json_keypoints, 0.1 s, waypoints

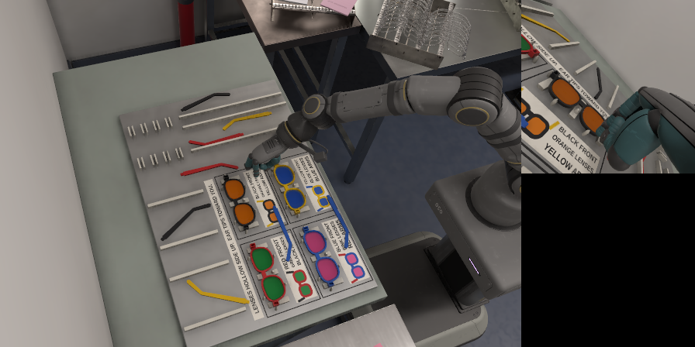R 570 -255 71, 17 0 -99, 99 0 17, 0, tips 18 38 68, 14 41 105, 5 37 62. Base. Camera 864 303 1088, -25 -46 -85, -93 35 9
{"arm": {"points": [549.6, -255.0, 189.2, 560.1, -254.8, 69.3, 579.8, -254.7, 72.7], "thumb": [17.6, 37.5, 67.5], "index": [14.4, 40.6, 104.7], "middle": [4.8, 36.7, 62.3]}, "base": [0.0, 0.0, 0.000]}

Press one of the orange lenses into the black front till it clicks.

{"arm": {"points": [603.9, -254.3, 161.5, 614.9, -254.4, 41.6, 634.6, -254.3, 45.0], "thumb": [17.5, 37.6, 67.6], "index": [13.9, 42.1, 105.1], "middle": [4.8, 36.7, 62.2]}, "base": [-0.6, 0.7, 0.000]}
